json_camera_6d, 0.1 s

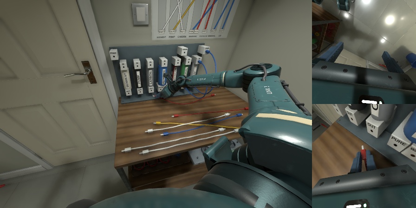R 9 -55 709, -67 33 66, 43 -55 71, 14. L -466 241 96, 0 79 62, -83 34 -43, 110. Base. Head -34 38. Camera 459, 0 -79 -61
{"right": {"position": [0.009, -0.055, 0.709], "rotation": [-0.599, -0.766, -0.232, 0.433, -0.554, 0.711], "gripper": 0.014}, "left": {"position": [-0.466, 0.241, 0.096], "rotation": [0.552, 0.514, -0.657, -0.834, 0.343, -0.432], "gripper": 0.110}, "base": [0.000, 0.000, 0.000], "head": [-0.591, 0.662]}

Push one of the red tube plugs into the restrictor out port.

{"right": {"position": [0.038, -0.060, 0.706], "rotation": [-0.548, -0.821, -0.161, 0.568, -0.506, 0.649], "gripper": 0.000}, "left": {"position": [-0.466, 0.241, 0.096], "rotation": [0.552, 0.514, -0.657, -0.834, 0.343, -0.432], "gripper": 0.110}, "base": [0.000, 0.000, 0.000], "head": [-0.591, 0.662]}
